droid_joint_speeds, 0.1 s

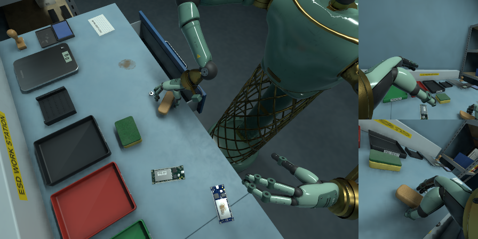R joints 89 30 59 112 -143 -89 155, 438 -151 27, 30 10 -95, 61 -79 11, 58, tips 13 4 104, 17 75 105, 4 75 105. L joints 159 33 -25 115 -92 65 83, 419 199 279, 23 -87 -43, -91 -5 -40, 81, tips 13 10 103, 18 -89 104, 3 -89 105. Torso joints 726. Camera 602 178 645, -24 -36 -90, -85 52 2

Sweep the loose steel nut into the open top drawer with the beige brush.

[0.00, 0.00, 0.00, -0.01, 0.00, 0.00, 0.00, 0.38, 0.000, 0.032, 0.000, 0.000, -0.024, 0.000, 0.000, -0.024, 0.000, -0.01, 0.00, 0.00, -0.01, 0.00, 0.00, 0.00, 0.00, 0.000, 0.000, 0.000, 0.000, 0.000, 0.000, 0.000, 0.000, 0.000, 0.000]
